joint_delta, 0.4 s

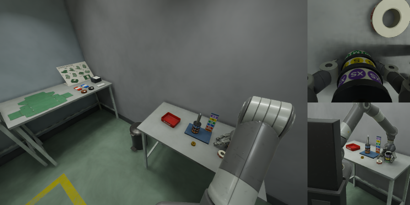R joints 33 37 -12 95 -5 58 -118, 497 -384 825, 1 2 -100, 60 80 2, 47, tips 0 -37 175, 30 101 174, 0 33 178, -30 98 175. Torso joints 658. Base. Camera 28 160 1544, 82 4 -57, 4 -100 0

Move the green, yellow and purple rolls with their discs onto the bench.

R502503502499500498496506t500496500i500501500m500503500r500500500 B500500500
